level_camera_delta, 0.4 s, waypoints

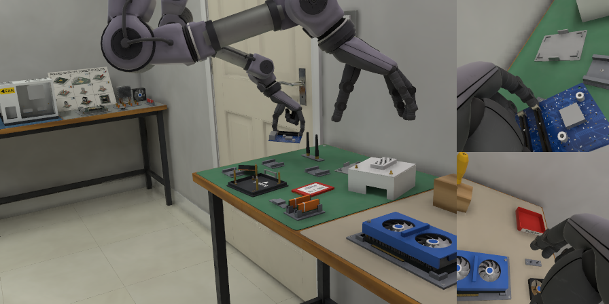R 239 172 831, 0 100 0, 100 0 -3, 96, tips 15 -12 123, 26 105 124, 5 106 125, -16 106 122, -40 102 103. L 178 368 1575, -9 99 -5, -99 -8 13, 47, tips 13 -3 124, 24 -87 126, 5 -43 64, -12 -41 57, -27 -39 53. Base. Camera 475, -2 26 96, 100 7 0

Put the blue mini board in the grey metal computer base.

R500500500500500500500t500500500 L475487447498556498485t505466497i497531495m500500499r500500500l500500499 B500500500
